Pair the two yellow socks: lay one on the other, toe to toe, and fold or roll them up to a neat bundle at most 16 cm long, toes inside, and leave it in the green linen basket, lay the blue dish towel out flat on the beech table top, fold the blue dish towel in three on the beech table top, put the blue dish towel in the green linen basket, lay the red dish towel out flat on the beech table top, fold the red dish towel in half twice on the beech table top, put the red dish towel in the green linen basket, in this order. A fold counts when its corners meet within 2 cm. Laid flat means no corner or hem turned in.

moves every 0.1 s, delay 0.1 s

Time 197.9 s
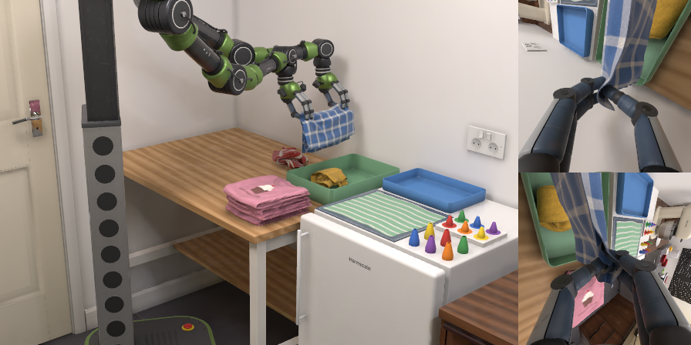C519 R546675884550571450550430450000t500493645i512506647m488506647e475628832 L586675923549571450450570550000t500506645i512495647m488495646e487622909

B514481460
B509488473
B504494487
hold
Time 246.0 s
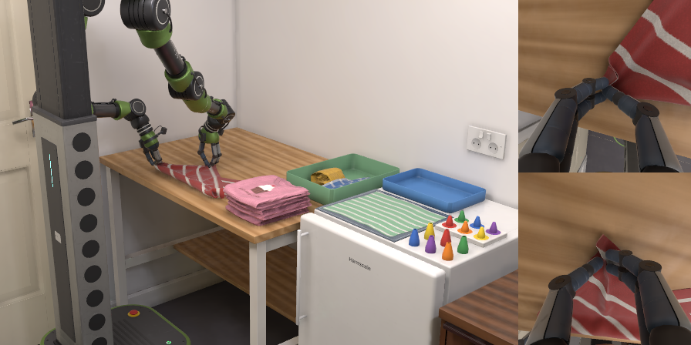C519 R447738954499600500584501445000t500490646i512508646m488507647e435641874 L394733944510591541562527427000t500505643i512497646m488497646e316656878

Rt500506499i500496500m500495500
Rt500501499i500496500m500495500
Ri500495500m500494500
Rt500502499i500494500m500498499
Rt500502499
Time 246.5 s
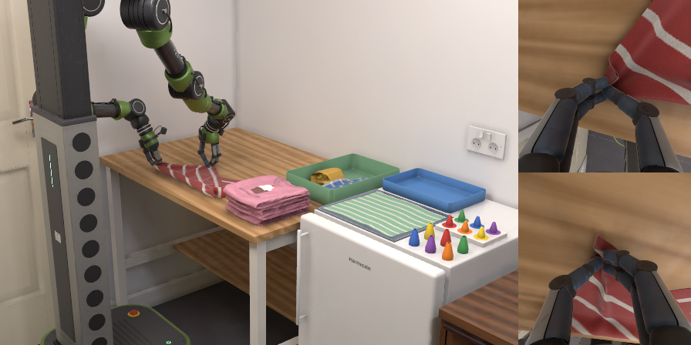C519 R448738954499600500584501445000t500488646i512505647m488503647e435641874 L394733944510591541562527427000t500505643i512497646m488497646e316656878

Rt500508497i500496498m500494498
Rt500520490i500487493m500484493
Rt500531481i500479487m500476486
Rt500534478i500476485m500474484
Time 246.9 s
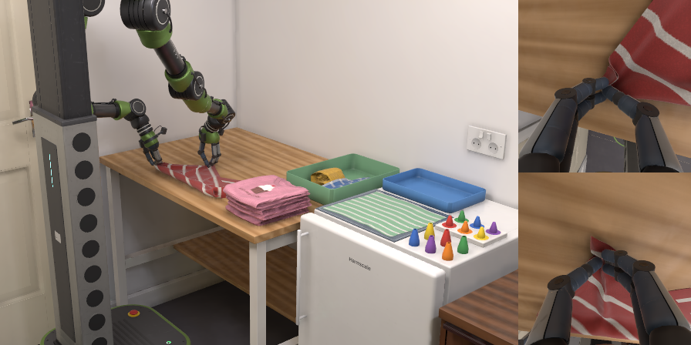C519 R447738954499600500584501445000t500489646i512504646m488502646e435641874 L394733944510591541562527427000t500505643i512497646m488497646e316656878

Rt500532479i500477486
hold
R501503496 L500499499
R504495493500501499500 L506494502494500501500
R509485490500502499500 L513486505487500503500
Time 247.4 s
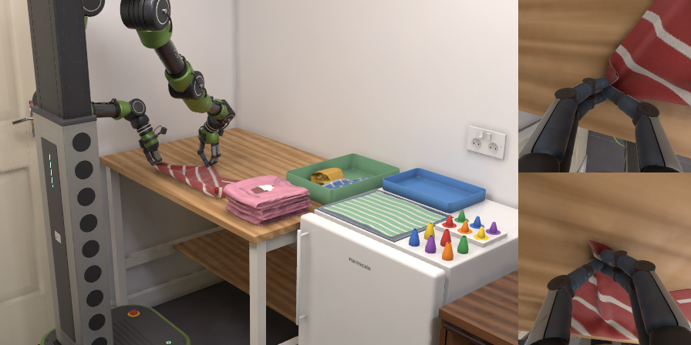C519 R447739954499600500584501445000t500490645i512503645m488500646e435641874 L394733944510591541562526426000t500505643i512497646m488497646e316656878

R514474488500503499500m500477486 L520479509480500505500
R516467487500503499500i500478487 L523475510477500506500
R517464486499503499500 L524472511476500506500
R519463486500503499500 L525470512477500506500
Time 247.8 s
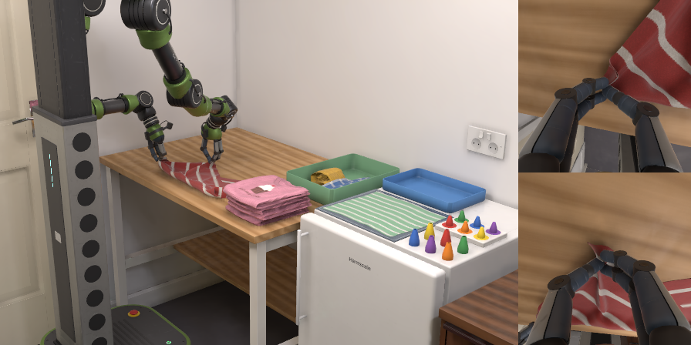C519 R452731951500600500582500443000t500490645i512502645m488499645e433648864 L400727946505598521562514422000t500505643i512497646m488497646e329662887

R521460485503503496500 L528466512484500501500
R524457483507504491500 L531461512494501494500
R526453480511505487500 L534456512503501488500
R528449478513505484500 L536452511510500484500
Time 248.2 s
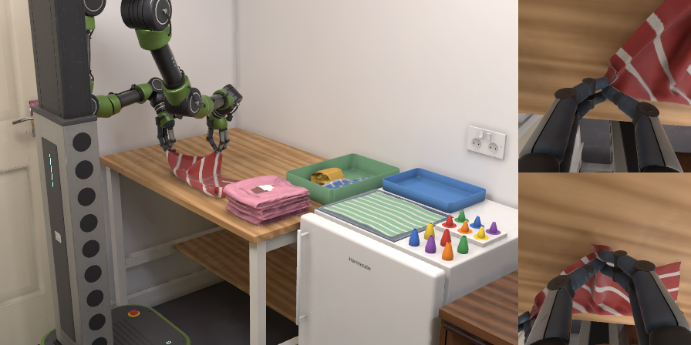C519 R459718947506600505580498440000t500490645i512502645m488499645e431654854 L410717950506600506561501421000t500505643i512497646m488497646e338664897

R530447477515505482500 L538449512513500482500
R531447478515505481500 L539448512514500481500
R531446479515506482500 L541446513514500481500
R531445480515506483500 L542445513514500482500
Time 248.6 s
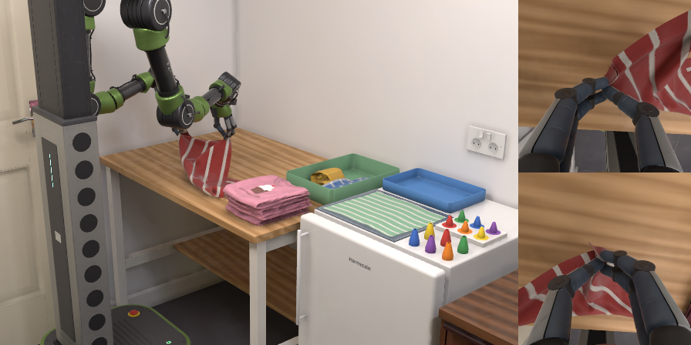C519 R469701940525595520576494435000t500491645i512502645m488499645e426660842 L422700954525595519561500421000t500505643i512497646m488497646e338664898

R529443481514505485500 L543443512513500483500
R528442480513505486500 L543442511512500484500
R526441481513504487500 L543441510511500485500
R526441482513504487500 L543441509511500486500
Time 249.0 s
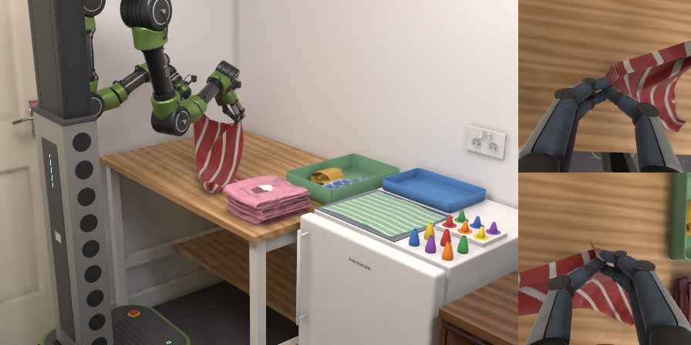C519 R480681933543584533570492429000t500491645i512502645m488499645e424662834 L439680959543584533561500421000t500505643i512497646m488497646e343664903

R526440483513504487500 L543439509511500485500
R525440484513505487500 L542439508511500485500
R525439486513504488500 L541438507511500486500
R526437488513504489500t500528482m500482488 L540437505510500487500
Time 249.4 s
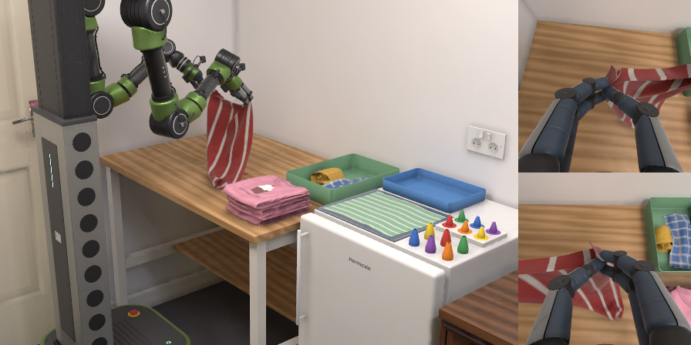C519 R488664929554573542566493425000t500493644i512502644m488495644e424662832 L451663962554573541561500421000t500505643i512497646m488497646e351664909

R527436489513503490500 L539436504510500487500
R526435491512503490500 L538435503509500487500
R526436491512503490500 L538435502509500487500
R525436492512503490500 L536436502509500488500
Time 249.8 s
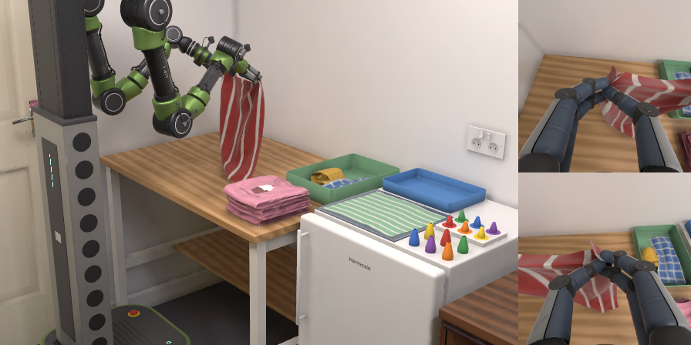C519 R497643926563560549563497423000t500493644i512502644m488495644e428661835 L464642964563560549561500421000t500505643i512497646m488497646e363662916

R519452493509502492500 L527451501507500491500
R511470495 L515471500
hold
R500495499501501499500
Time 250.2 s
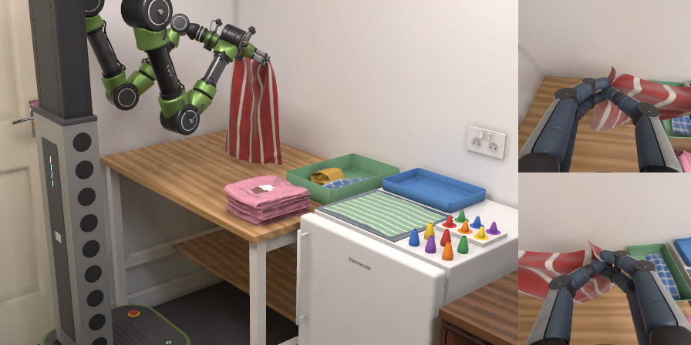C519 R503628925568551553561499421000t500493644i512502644m488495644e432660837 L473627965568551553561500421000t500505643i512497646m488497646e371659919

L499498499501500499500
hold
hold
hold
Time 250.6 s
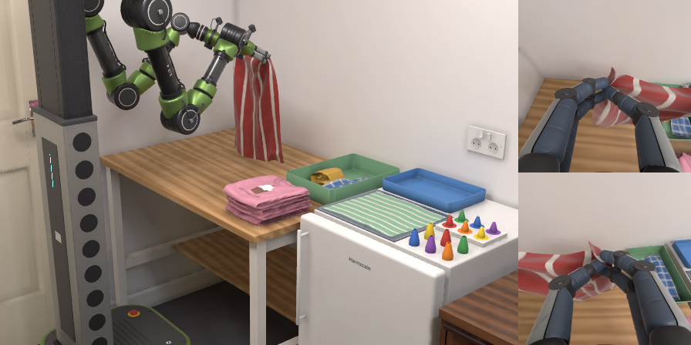C519 R503628925569550552561499421000t500493644i512502644m488495644e432660837 L473627965568550553561500421000t500505643i512497646m488497646e371659919

hold
hold
hold
hold
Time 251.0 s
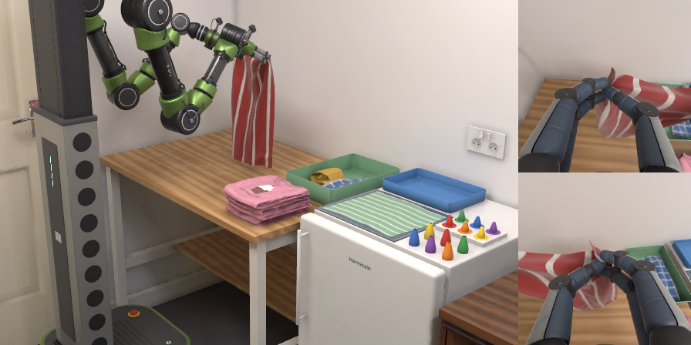C519 R503628925569550552561499421000t500493644i512502644m488495644e432660837 L473627965568550553561500421000t500505643i512497646m488497646e371659919

Rt500528482
R499499499
hold
hold
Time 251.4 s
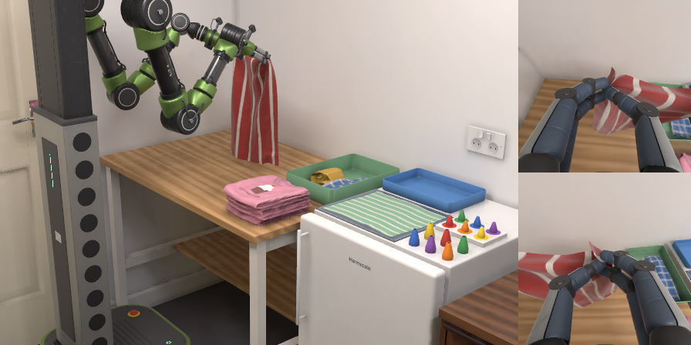C519 R503628925569550552561499421000t500493644i512502644m488495644e432660837 L473627965568550553561500421000t500505643i512497646m488497646e371659919

hold
hold
hold
hold
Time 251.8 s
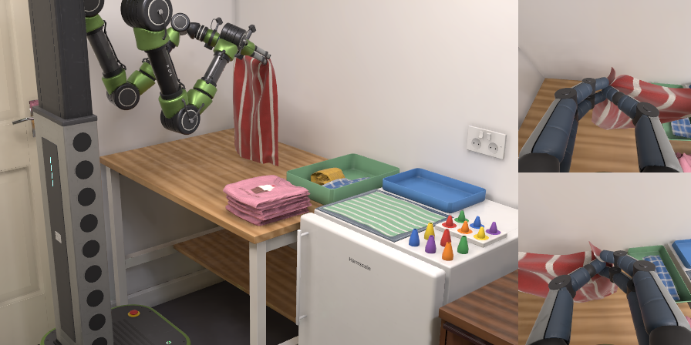C519 R503628925569550552561499421000t500493644i512502644m488495644e432660837 L473627965568550553561500421000t500505643i512497646m488497646e371659919

hold
hold
hold
hold
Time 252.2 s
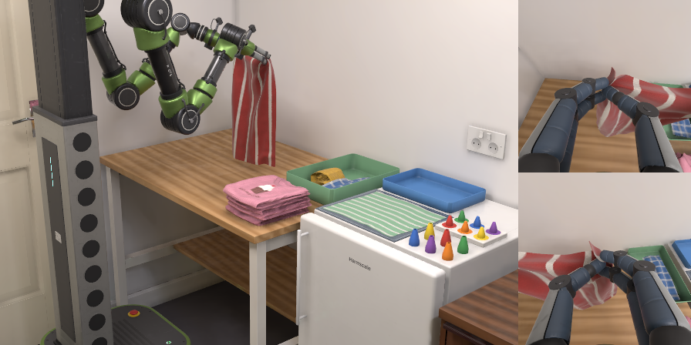C519 R503628925569550552561499421000t500493644i512502644m488495644e432660837 L473627965568550553561500421000t500505643i512497646m488497646e371659919

R492520492 L490521494
R485540485500500501500 L481542488
R477556478 L472559482499501501500
R472560474499500502500 L467562478499501502500
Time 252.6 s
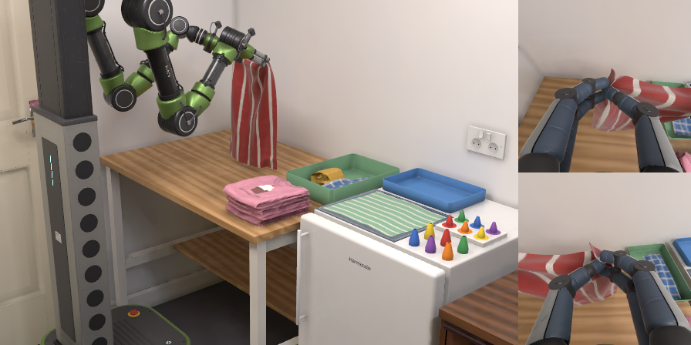C519 R501635922569551552561500421000t500493644i512502645m488495644e424663829 L471635963568550553561500421000t500505643i512497646m488497646e361662913

R468561472498500504500 L464562475498500503500
R466561472496500505500 L463562473496500505500
R464560471495500506500 L462561472495500506500
R462559471495500507500 L461560471495500507500
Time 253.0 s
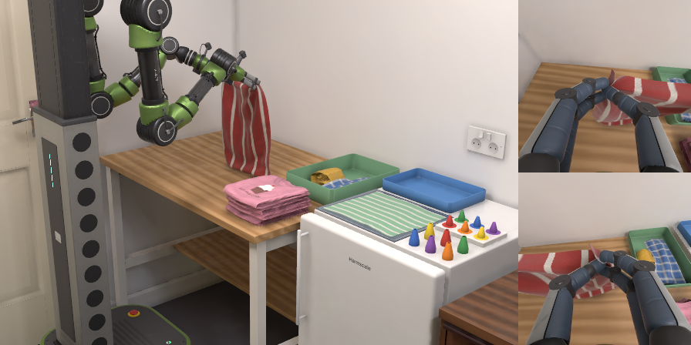C519 R489658913566556551561500421000t500493644i512502645m488495644e410664814 L458658954566555550561500421000t500505643i512497646m488497646e342664903

R460557469495500507500 L460558470495500507500
R458556468494500508500 L459556469494500508500
R457555467493500508500 L457555468493500508500
R457554467493500509500 L457554467493500509500
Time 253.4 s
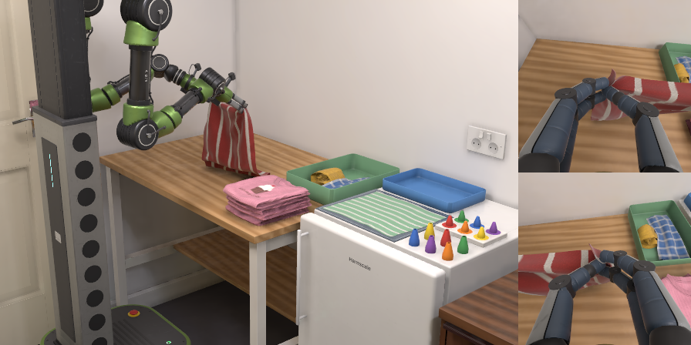C519 R478674904562563548561500421000t500493644i512502645m488495644e397662800 L447674945562563547561500421000t500505643i512497646m488497646e326662894

R457554467493500509500 L457554467493500509500
R458554467493500509500 L457554468493500510500
R458554467492500510500 L457554468492500510500
R458554467491500511500 L457554468492500511500
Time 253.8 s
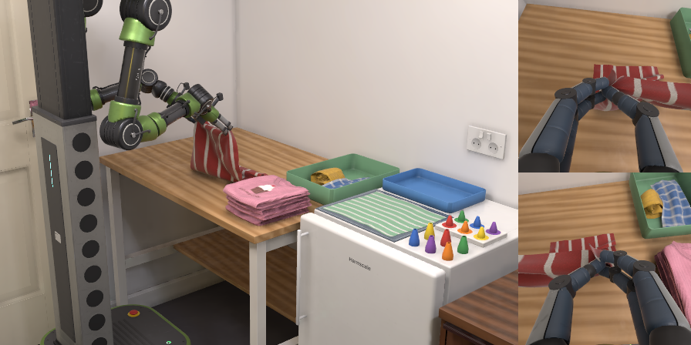C519 R463694892554573541561500421000t500493644i512502645m488495644e389657788 L431694934554573541561500421000t500505643i512497646m488497646e312657889

R458554467491500513500 L457554468491500512500
R457554467490500513500 L458554468490500513500
R458553467490500514500 L458553468490500514500
R459551468489500514500 L458552468489500514500
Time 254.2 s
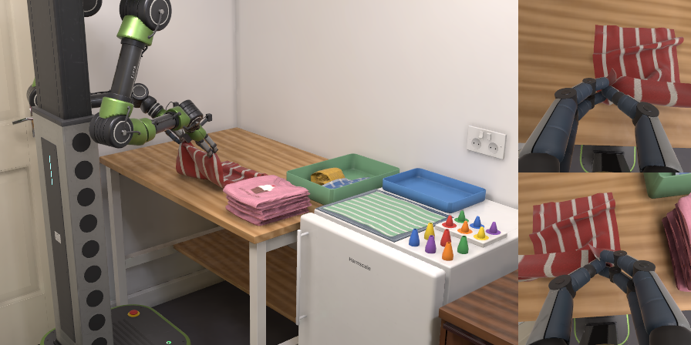C519 R450710883544583534561500421000t500493644i512502645m488495644e385653780 L419710924545582534561500421000t500505643i512497646m488497646e303653888

R461547469489500514500 L460547470489500514500
R462542471489500514500 L462543472489500514500
R463538472489500515500 L463538472489500515500
R464535472488500516500 L463535472488500516500
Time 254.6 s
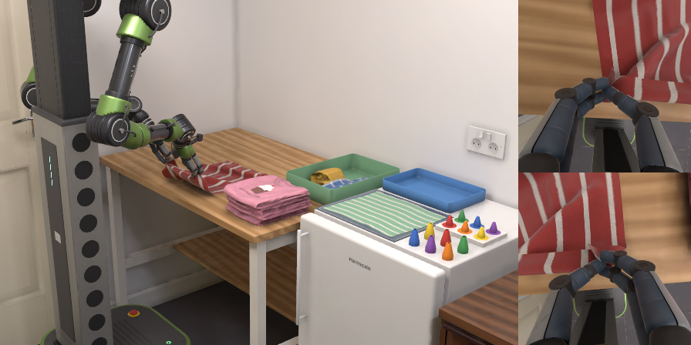C519 R437725873531592524561500421000t500493643i512502645m488495644e385651776 L406725914532592524561500421000t500505643i512497646m488497646e299651889

R465529473489500515500 L465529473489500515500
R466524474490500513500 L466524475490500514500
R467518474490500512500 L467519475490500512500
R469514476491500511500 L469514477491500511500
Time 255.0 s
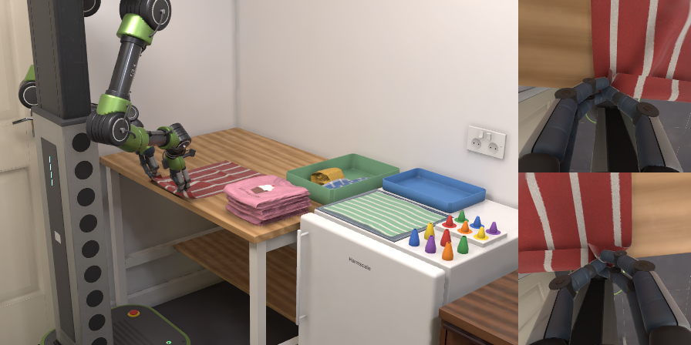C519 R426735864516598513561500421000t500494643i512503645m488495644e386650773 L394735905516598513561500421000t500505643i512497646m488497646e296650890

R478509482494500508500 L477509483493500508500
hold
hold
R499501499499500501500
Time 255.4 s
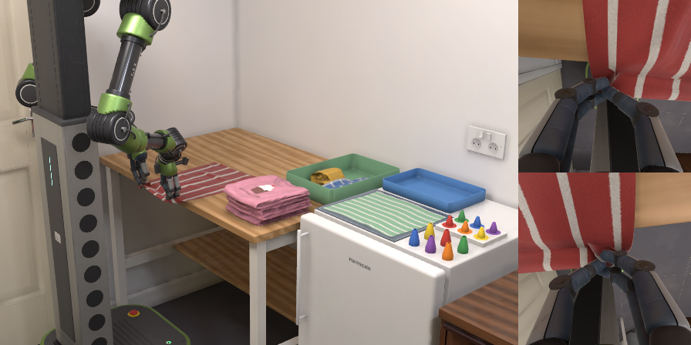C519 R419737858508599506561500421000t500494643i512503645m488495644e387649771 L387738900508599506561500421000t500505643i512497646m488497646e295649891

R500500500 L500500500500500501500
hold
hold
hold
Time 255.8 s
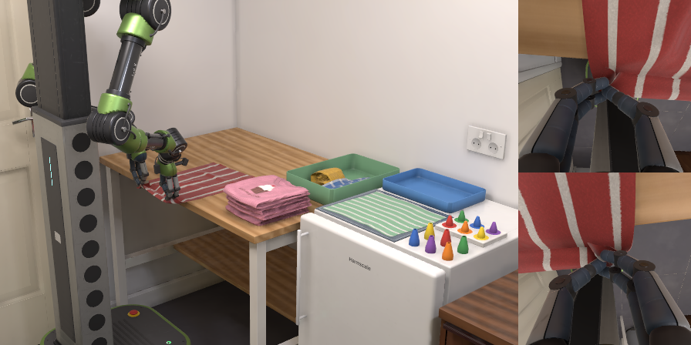C519 R419738858507600506561500421000t500494643i512503645m488495644e387649771 L387738900507600506561500421000t500505643i512497646m488497646e295649891

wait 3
R501501501 L501501501
hold
hold
R500500500 L500500500
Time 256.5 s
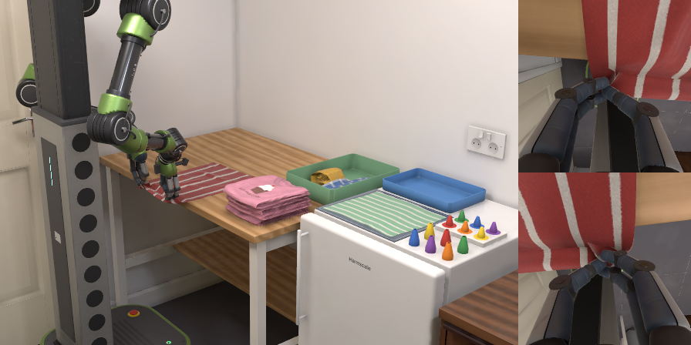C519 R419738859507600506561500421000t500494643i512503645m488495644e387649772 L387738900507600506561500421000t500505643i512497646m488497646e295650891

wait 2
Rt500524485i500481489m500486491 Lt500477485i500520488m500519488
Rt500508494i500496496m500502498 Lt500493494i500504495m500504495
Rt500489501i500514501m500521502 Lt500512501i500486500m500486500
Rt500482502i500519501m500526502 Lt500519503i500481501m500480501
Rt500480503i500520501m500523503 Lt500522504i500479502m500479502
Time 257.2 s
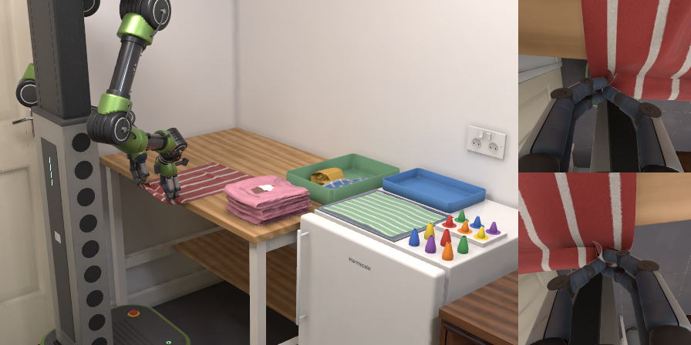C519 R419738858507600506561500421006t500487643i512512645m488509645e387649772 L387738900507600506561500421007t500512643i512488645m488488645e295649891

Rt500488502i500512501 Lt500513502i500487501m500488501
Rt500496501 Lt500504500i500495500
Ri500500501 Lm500501500
Lt500499500i500501500m500501500
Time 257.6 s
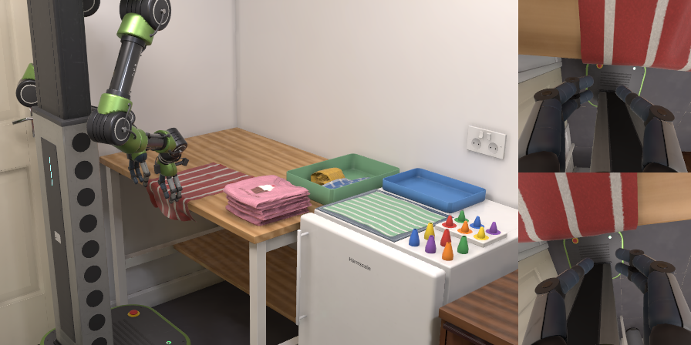C519 R419738858507600506561500421030t500475646i512524647m488523646e387649772 L387738900507600506561500421031t500525645i512476646m488476646e295649891

Ri500499500
hold
hold
hold
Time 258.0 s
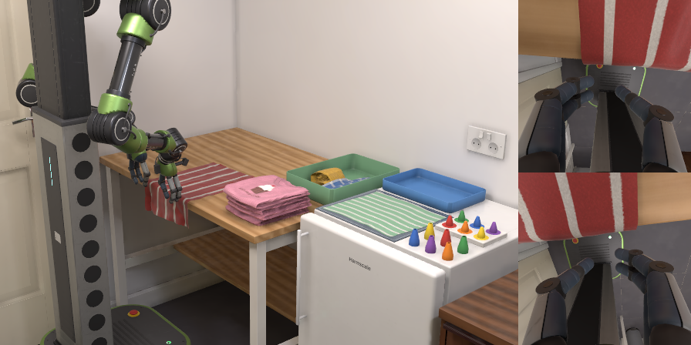C519 R419738858507600506561500421030t500476646i512523647m488523646e387649772 L387738900507600506561500421030t500524645i512477646m488477646e295650891

R504480503503492493500t500502500i500498500m500498500 L503480503505507495500t500498500i500502500m500502500
R508462506506485487500t500504499i500497500 L508462507510515491500t500496499i500503499m500503499
R517456512507478483500t500502500i500499500 L516456513515521489500t500498500i500502500m500502500
R525463518504475482500t500506498i500496499m500496499 L524463519516525491500t500494498i500505499m500504499
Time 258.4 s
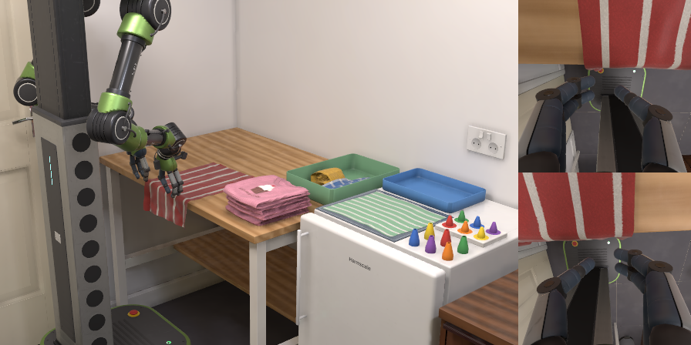C519 R421729860516598512570497429025t500478645i512521647m488521646e387647768 L389729902516598513551503414026t500522645i512479646m488479646e292647892

R535473525502473482500t500500501i500501500m500499500 L532473526517527494500t500501501i500499501m500499501
R541480529500472482500t500499500i500501500m500501500 L539480532517528496500i500499501m500499501
R546484532498471482500m500501501 L543484535518528497500m500499501
R548486534498471482500 L545485537518528497500t500501500
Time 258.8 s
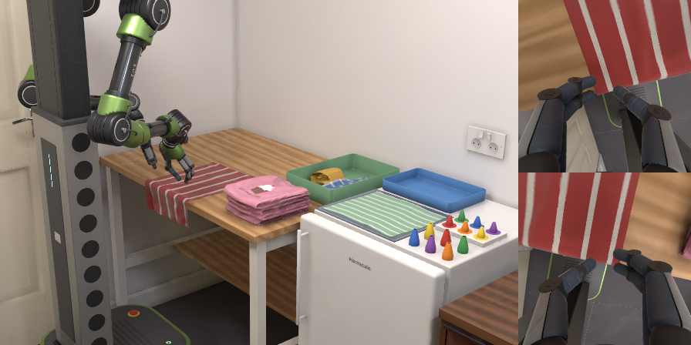C519 R433721869531593521587482453025t500478645i512521646m488521646e388652776 L401721911528593524523518404026t500522646i512479647m488479647e300652891

R549487535498471482500 L546487537518528497500
R549489534498472482500 L546489538518528498500
R547492533495472483500 L544492536518529500500
R544495532493472484500 L542495534518528503500
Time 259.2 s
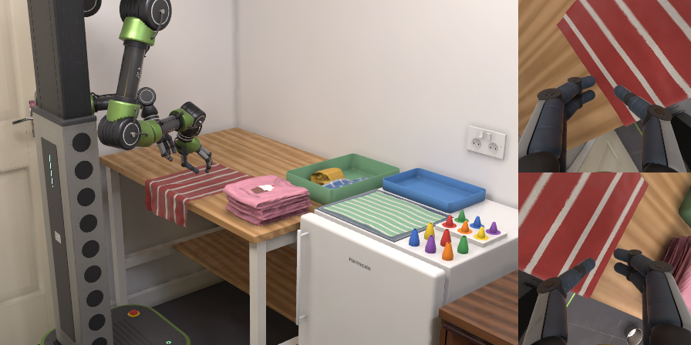C519 R449718880541586530591463483026t500478645i512521646m488521647e393659790 L416718924540586532493537407026t500522645i512479647m488479647e314659893

R542498531490472484500 L540498532518528505500
R540500530489473484500 L539500531518527507500
R539502529488473484500 L538502531518527508500
R538503529487473485500 L538503530518527508500
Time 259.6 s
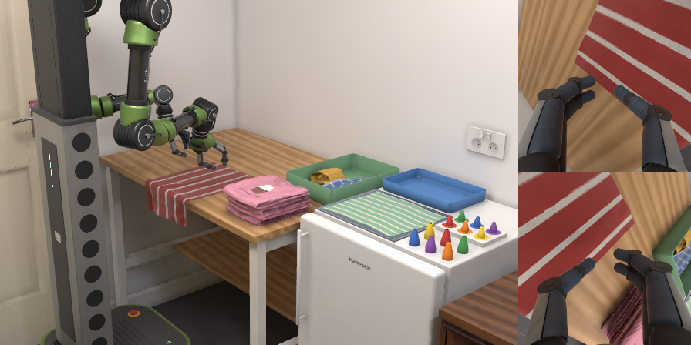C519 R463717890546582534583447516026t500478645i512521646m488521647e403663803 L429718934545582535464553423026t500522645i512479647m488479647e329663898

R538504528487473485500 L538504530518527509500
R536504527488474485500 L536504528517526508500
R526503519491481489500 L526502520513519506500
hold
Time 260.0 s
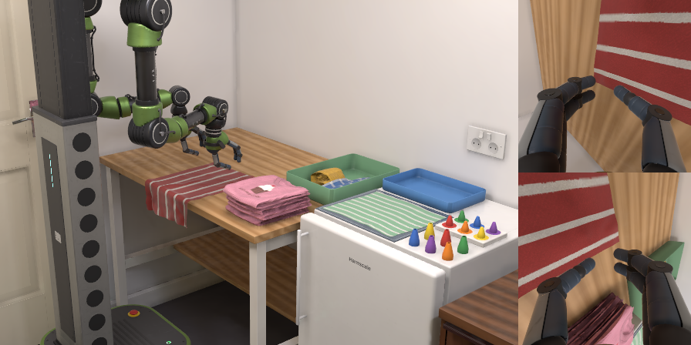C519 R475719899548579537565439545026t500478645i512521646m488521647e411664815 L441719943548579537440561448026t500522645i512479647m488479647e343664903

R504500503
L500499500
hold
hold
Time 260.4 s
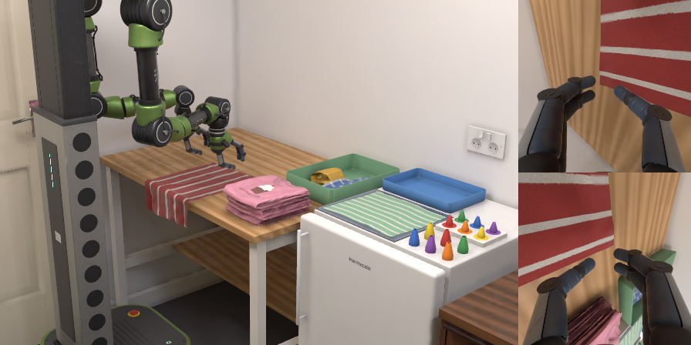C519 R476719900549579537562439548026t500478645i512521646m488521647e412664816 L442719944549579537438561452026t500522645i512479647m488479647e344664904

R515508511501500499500 L509509515501500499500
R530517523 L517517530
R542524532502500498500 L524524541501500498500
R544526535502500498500 L526526544501500498500
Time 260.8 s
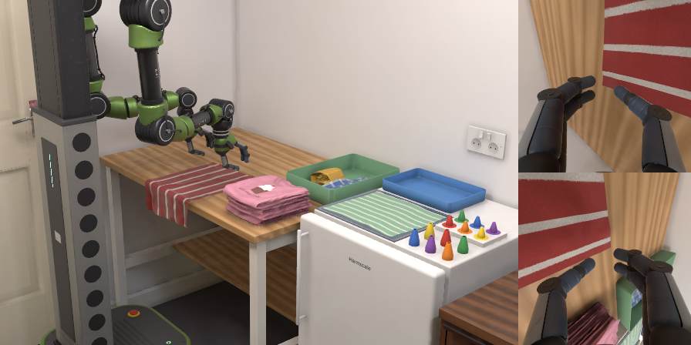C519 R483723906549578538562438548026t500478645i512521646m488521647e416664823 L446723951550578538438562452026t500522645i512479647m488479647e350664906

R537526529502500498500 L522526537502500498500
R527524521 L515525528
R515523511 L508523516
R507520504 L503520507
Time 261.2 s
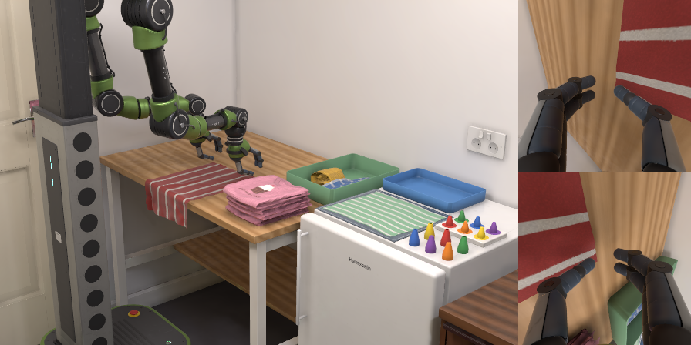C519 R494732914551577539561436547026t500478645i512521646m488521647e424662833 L453732962551577539439564453026t500522645i512479647m488479647e359663911

R502514501 L500514502
hold
hold
hold
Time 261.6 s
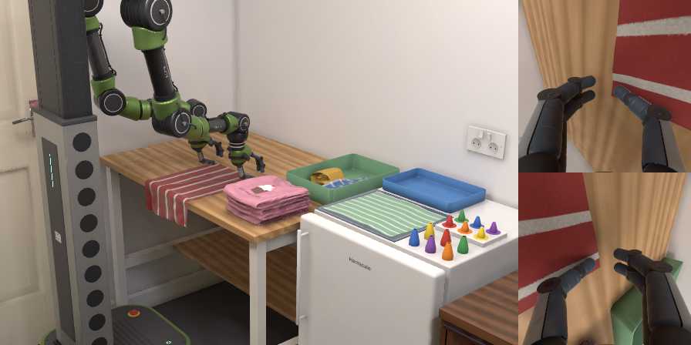C519 R495736914551577539561436547025t500478645i512521646m488521647e425662834 L453736963551577539439564453025t500521645i512479647m488479647e360663911

hold
Rt500499501 L500500499
Lt500501501
Lt500502501
R501501501500500499500 L501501501
R509501506 L510501506
R518501511t500498501 L520501513
R525501516500500500500 L528501518t500503501
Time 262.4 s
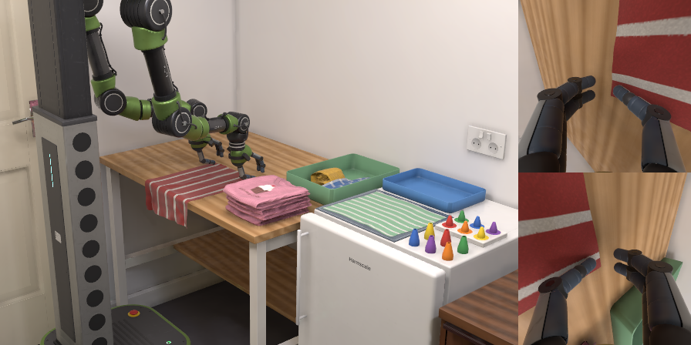C519 R496736915551576540560435547024t500479645i512521646m488521647e427661836 L455736963551577539439564454025t500521645i512479647m488479647e363662913

R529501518 L532501521
R529501518t500497501 L533501522
R529501518t500496501 L532501522t500504501
R529501518 L532500521
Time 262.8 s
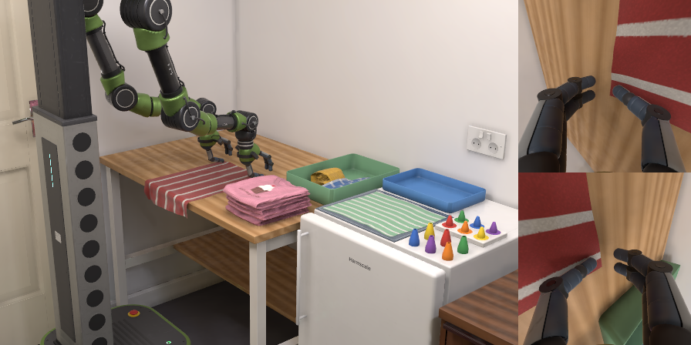C519 R505736921551576539560435547023t500480645i512521646m488521647e435657844 L465736970551577539439564453024t500520645i512479647m488479647e374658919

R529500518t500495501 L532500521t500505502
R529501518 L533500521
R528501517t500494501 L531500520t500506502
R520501512 L523501515t500506501
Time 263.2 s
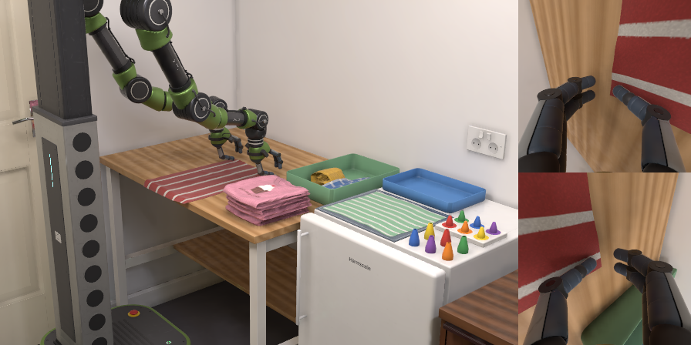C519 R514736927551576540560435547024t500480645i512521646m488521647e444650854 L475736977551577539439564453025t500521646i512479647m488479647e387651926

R511501506
R504501502t500494501
Rt500494502
Rt500494502
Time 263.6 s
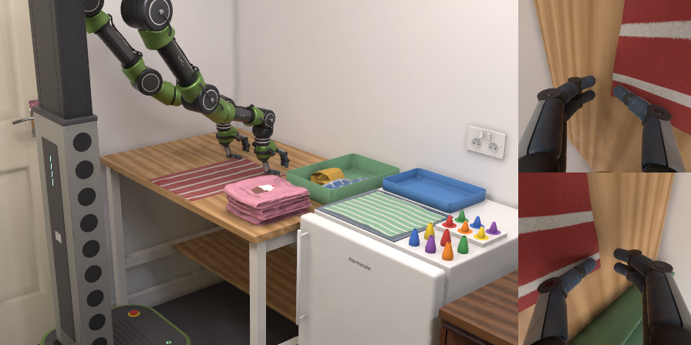C519 R519736930551576540560435547025t500478645i512521646m488521647e448647857 L480736980551577539439564453026t500522645i512479647m488479647e392648929

hold
R494494495t500484501i500509500m500509499 L494494496t500515501i500492500m500492500
R485481488t500477500i500514500m500514499 L485481489t500523500i500486500m500486500
R473472479t500476499 L473471479t500524500
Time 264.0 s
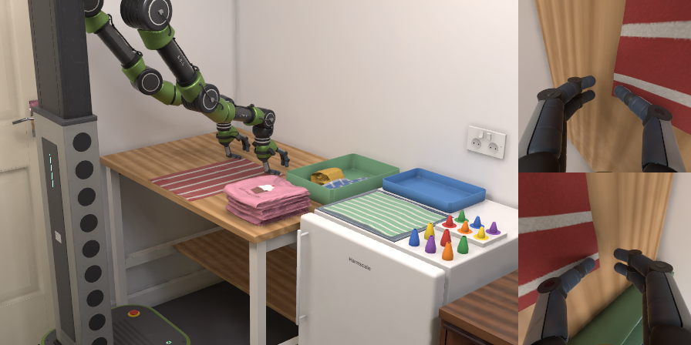C519 R518734929551576539560435547033t500473646i512525646m488524647e445650854 L479735980551577539439564453033t500526646i512476647m488476647e389650927

R459473469t500481499 L459473468t500519499
R448479461500500500500t500497499m500504500 L449480460t500502500
R442488456t500507500 L443488456499500500500t500493500
R441493455t500510500 L442493455t500490500
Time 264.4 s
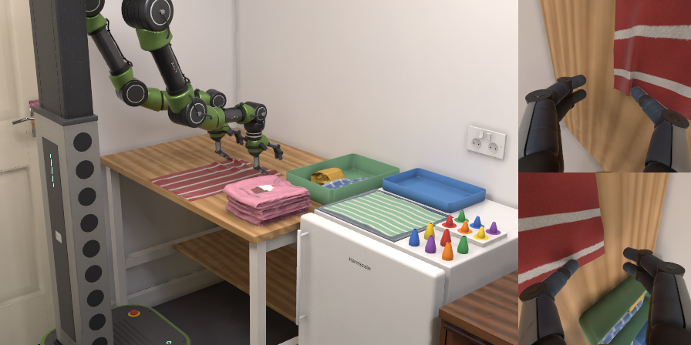C519 R506727920551577539561436547063t500454645i512535646m488534646e431660839 L467727970551577539439564453063t500546645i512465647m488466647e370660917

R441496456 L442496455t500492500
R442497456499500501500t500504500 L442497455t500496500
R442496455 L442497454
R441496455 L442496454
